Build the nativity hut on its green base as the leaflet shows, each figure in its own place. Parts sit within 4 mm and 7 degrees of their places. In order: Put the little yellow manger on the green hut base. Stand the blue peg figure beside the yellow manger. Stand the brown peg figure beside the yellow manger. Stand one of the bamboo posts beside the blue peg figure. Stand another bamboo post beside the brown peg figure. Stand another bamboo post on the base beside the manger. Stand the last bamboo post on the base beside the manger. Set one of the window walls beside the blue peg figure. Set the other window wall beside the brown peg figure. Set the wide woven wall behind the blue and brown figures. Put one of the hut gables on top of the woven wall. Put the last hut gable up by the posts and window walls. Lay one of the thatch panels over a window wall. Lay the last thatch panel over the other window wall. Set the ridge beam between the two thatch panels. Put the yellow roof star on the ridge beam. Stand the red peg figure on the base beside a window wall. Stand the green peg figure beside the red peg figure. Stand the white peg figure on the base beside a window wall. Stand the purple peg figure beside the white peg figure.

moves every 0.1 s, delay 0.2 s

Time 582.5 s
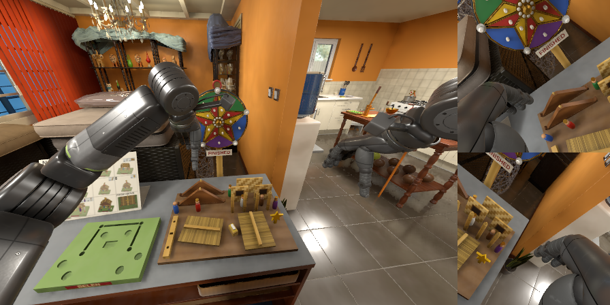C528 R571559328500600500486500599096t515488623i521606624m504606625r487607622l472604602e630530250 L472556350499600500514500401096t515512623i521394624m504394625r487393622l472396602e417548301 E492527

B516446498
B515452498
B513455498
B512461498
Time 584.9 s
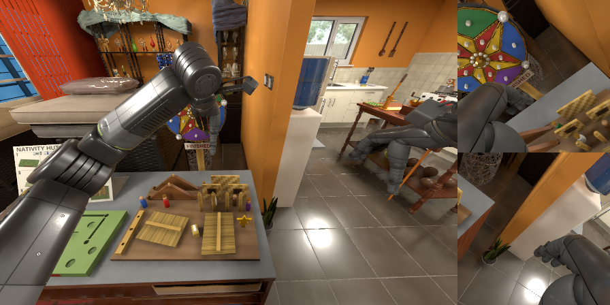C536 R591555312500600500507500600096t515488623i521606624m504606625r487607622l472604602e629527222 L499552354499600500493500400096t515512623i521394624m504394625r487393622l472396602e431545316 E504535

hold
hold
hold
hold
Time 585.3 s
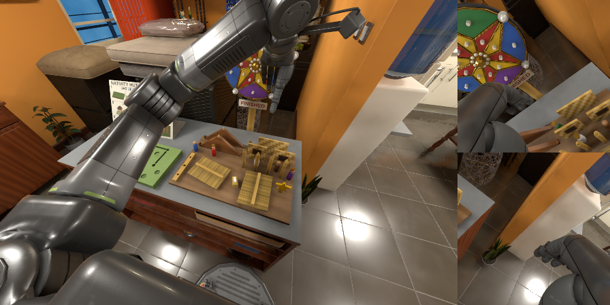C547 R610551286500600500533500594096t515488623i521606624m504606625r487607622l472604602e623523189 L532548351499600500467500406096t515512623i521394624m504394625r487393622l472396602e457541333 E520546

hold
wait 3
Li501500500m501500500r500516501l500505502
Li502500500r500544493l502529507
Li502500500m502500500r502561465l506557491
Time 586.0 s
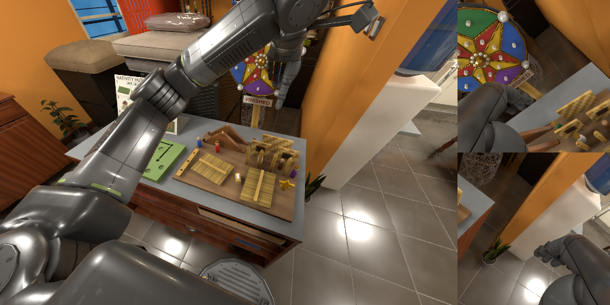C547 R610551285500600500534500594096t515488623i521606624m504606625r487607622l472604602e623522188 L533548351499600500466500406096t515512623i521394624m504394625r488398622l472397603e458541333 E520546

Lr503546448l507557463
Lr502518459l504531455
Lr501503483l500507469
Ll500500490
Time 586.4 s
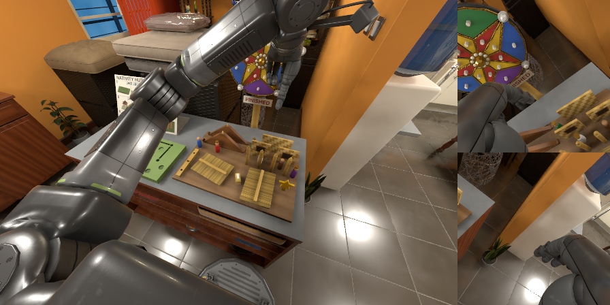C547 R610551285500600500534500594096t515488623i521606624m504606625r487607622l472604602e623522188 L533548351499600500466500406096t515512623i523394624m506394625r490460574l479462573e458541333 E520546

Lt500499500i500505501m500502500r500500495l501499495
R501495500500501500500 L495505499500498500500t500493501i500510501m500507500e494500501
R505491500500503500500 L490512498500496500500t500489501i501514501m500512500e486499501
R512483501500505500500 L481525496500493500500t500485501i501512500m500512500e474498502
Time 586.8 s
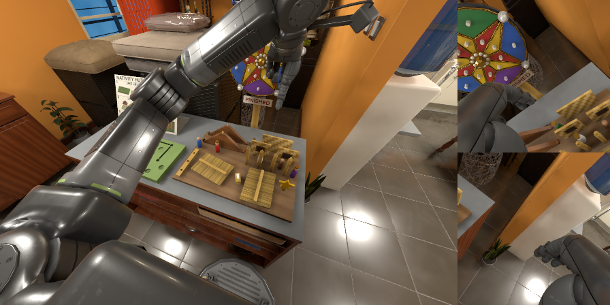C547 R611551285500600500534500594096t515488623i521606624m504606625r487607622l472604602e623522189 L533549351499600500467500406096t515510624i523400625m506397625r490460567l479461560e457541333 E520546

R517478501500507500500e497495500 L473538495500490500500t500488500i500511500m500512500e465498502
R520471501500509500500e492483502 L470543494500489499500t500494500i500504500m500511500e462495500
R521472501500509500500 L471546494500489499500t500494500i500504500m500505500e465494498
R517475501500507499500 L473547494500489500500t500497500i500501500m501500500e473504499
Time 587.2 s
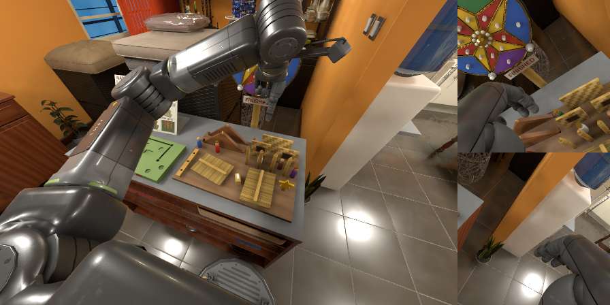C547 R617543286499600500543500590096t515488623i521606624m504606625r487607622l472604602e621517189 L524563349500600500479500402066t515495624i524414626m506413625r490460566l479461559e444540334 E520546

R511484500500505499500 L476547495499490500500t500490500i500504500m500502500r500500499l500500499e482515499
R506492500 L480548496499492500500t500499500i500500499m500501500r500501500l500500501e485524501
L481547497500493500500t500492500i500504500m500505500r500500499l500500499e485524500
L484546497500494500500t500503500i500499500m500501500r500500501l500500501e490523499
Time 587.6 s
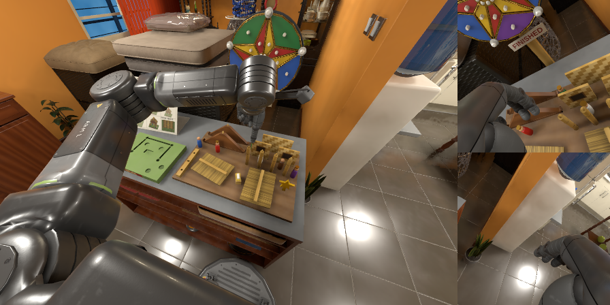C547 R624535286500600500550500587096t515488623i521606624m504606625r487607622l472604602e618512190 L515582346500600500493500400056t515488624i524417625m506415625r490460566l479461559e434544333 E520546

L486544498500495500500
L488546498500496500500t500504500
L490545498500496500500
L493543499500497500500r500500499
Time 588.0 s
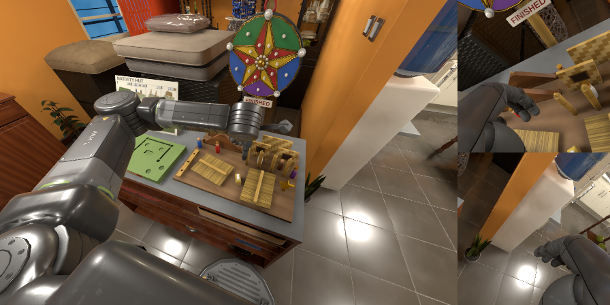C547 R624537286500600500550500587096t515488623i521606624m504606625r487607622l472604602e619513190 L509603346500600500500500400058t515490624i524417625m506416625r490460567l479461560e430555333 E520546

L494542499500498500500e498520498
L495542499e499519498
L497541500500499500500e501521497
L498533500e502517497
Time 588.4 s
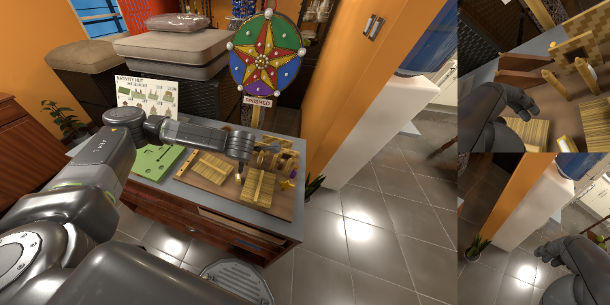C547 R624536286500600500550500587096t515488623i521606624m504606625r487607622l472604602e619512190 L507620345500600500503500400058t515490624i524416625m506416625r490460566l479461560e429563332 E520546

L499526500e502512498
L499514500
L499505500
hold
